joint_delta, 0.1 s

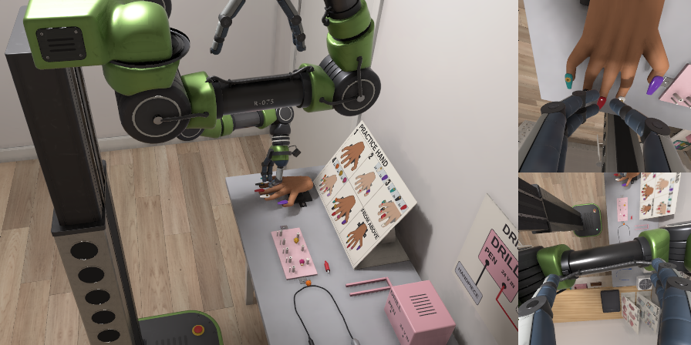R joints -5 81 125 -4 115 2, 277 -196 1628, 0 0 -100, 100 0 0, 126, tips 0 -75 146, 12 74 147, -12 74 147. L joints 17 8 74 38 -99 88, 445 270 878, -24 -3 -97, 18 -98 -1, 14, tips 0 16 145, 12 -16 147, -12 -14 147. Torso joints 808. Base. Camera 88 -982 2021, 19 74 -65, 98 -22 3

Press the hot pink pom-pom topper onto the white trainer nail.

R500498499500503500500 L418460551525594586499t500501500i500501500m500500500 B500500500
